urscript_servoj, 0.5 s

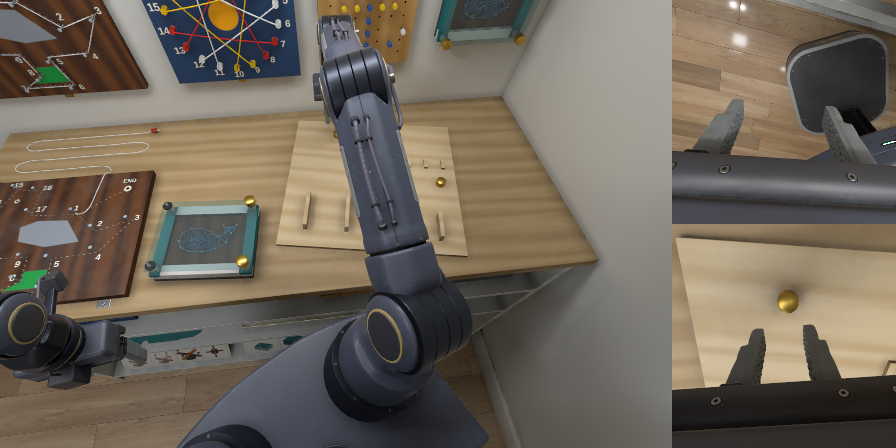R joints 9 58 -37 43 14 75 1, 605 -459 88, 0 0 -100, -52 -86 0, 34. L joints -3 9 6 131 -29 47 10, 311 199 121, 0 0 -100, -35 -94 0, 72. Torso joints 511. Base. Head -36 58. Camera 29 -41 690, 43 -31 -85, -59 -81 0
servoj([0.1623, 1.0191, -0.6469, 0.7439, 0.2416, 1.3124, 0.0112]) # right
rq_move(175) # right
servoj([-0.0507, 0.1492, 0.1030, 2.2923, -0.5054, 0.8204, 0.1663]) # left
rq_move(87) # left
set_torso([0.511])
set_base([0.000, 0.000, 0.0000])
set_head([-0.6270, 1.0155])

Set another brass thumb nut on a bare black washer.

servoj([0.2337, 1.1097, -0.6099, 0.6723, 0.2431, 1.2675, -0.0828]) # right
servoj([-0.0513, 0.1495, 0.1032, 2.2922, -0.5059, 0.8214, 0.1674]) # left
set_base([0.000, 0.000, -0.0002])
set_head([-0.6254, 1.0146])
